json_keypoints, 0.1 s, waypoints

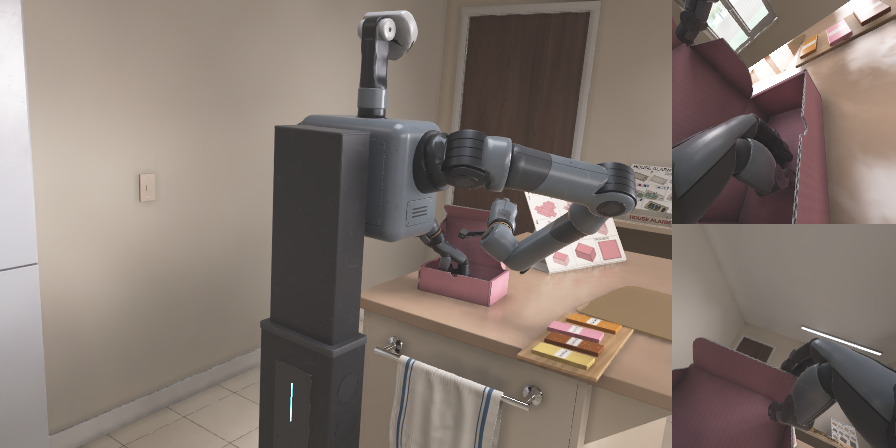R 555 -72 226, 79 44 -42, 46 3 89, 34, tips 17 21 123, 26 72 124, 6 72 125, -13 40 67. L 502 16 19, 1 0 -100, -63 78 0, 10, tips 17 -34 124, 25 -61 125, 6 -60 125, -13 -40 66. Base. Camera -1009 -811 557, 74 63 -22, 65 -75 5
{"right": {"points": [459.5, -125.1, 276.3, 542.4, -73.0, 201.9, 567.1, -71.5, 250.2], "thumb": [17.0, 21.3, 123.4], "index": [25.8, 71.8, 124.4], "middle": [5.6, 72.4, 124.6], "ring": [-13.1, 40.3, 66.7]}, "left": {"points": [501.0, 15.8, 139.3, 492.2, 27.8, 19.3, 511.1, 4.3, 19.3], "thumb": [17.2, -33.6, 123.7], "index": [24.7, -60.5, 124.6], "middle": [5.6, -60.2, 124.7], "ring": [-13.1, -40.3, 66.3]}, "base": [0.0, 0.0, 0.000]}

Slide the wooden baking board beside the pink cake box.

{"right": {"points": [481.4, -124.0, 320.1, 533.0, -74.2, 217.9, 581.2, -71.0, 267.0], "thumb": [17.1, 13.5, 123.4], "index": [26.5, 79.9, 124.6], "middle": [5.6, 79.9, 124.6], "ring": [-13.3, 40.2, 65.9]}, "left": {"points": [500.4, 15.8, 127.0, 491.0, 27.1, 7.0, 509.4, 4.3, 7.0], "thumb": [19.8, -34.4, 123.9], "index": [24.8, -60.6, 124.8], "middle": [5.6, -59.8, 124.6], "ring": [-13.3, -40.3, 66.4]}, "base": [0.0, 0.0, 0.001]}
